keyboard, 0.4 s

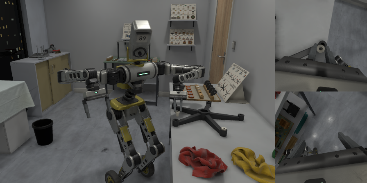R -199 451 1025, 23 93 -29, -79 0 -62, 110. L 260 533 1265, -7 82 -57, -99 0 13, 27. Base. Camera 634, 0 31 95, 100 0 0

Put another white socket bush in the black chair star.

L> a11 f11 s19 x27
